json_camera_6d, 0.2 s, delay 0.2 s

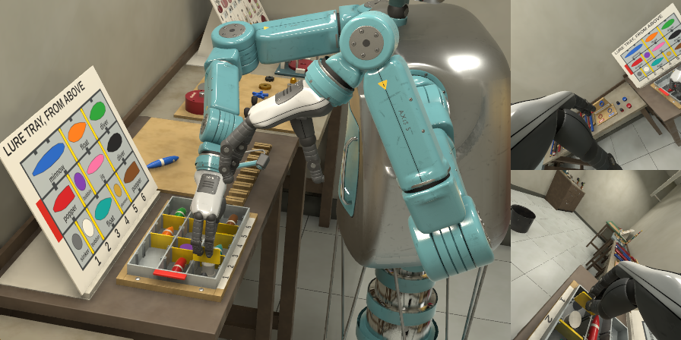R -88 142 1548, -9 93 36, -22 34 -92, 0, tips 15 40 124, 22 52 125, 4 53 125. L 24 3 1130, -5 89 45, 100 5 2, 96, tips 15 12 123, 21 -106 124, 4 -106 125. Base. Camera 900, 5 -89 -45
{"right": {"position": [-0.088, 0.142, 1.548], "rotation": [0.972, 0.158, -0.175, -0.220, 0.335, -0.916], "gripper": 0.000, "thumb": [0.015, 0.040, 0.124], "index": [0.022, 0.052, 0.125], "middle": [0.004, 0.053, 0.125]}, "left": {"position": [0.024, 0.003, 1.130], "rotation": [0.009, -0.453, 0.892, 0.999, 0.051, 0.016], "gripper": 0.096, "thumb": [0.015, 0.012, 0.123], "index": [0.021, -0.106, 0.124], "middle": [0.004, -0.106, 0.125]}, "base": [0.000, 0.000, 0.000]}

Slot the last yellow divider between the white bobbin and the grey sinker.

{"right": {"position": [-0.089, 0.149, 1.551], "rotation": [0.971, 0.167, -0.170, -0.218, 0.329, -0.919], "gripper": 0.000, "thumb": [0.016, 0.051, 0.120], "index": [0.021, 0.045, 0.122], "middle": [0.004, 0.049, 0.123]}, "left": {"position": [0.024, 0.003, 1.130], "rotation": [0.009, -0.453, 0.892, 0.999, 0.051, 0.016], "gripper": 0.096, "thumb": [0.015, 0.012, 0.123], "index": [0.021, -0.106, 0.124], "middle": [0.004, -0.106, 0.125]}, "base": [0.000, 0.000, 0.000]}
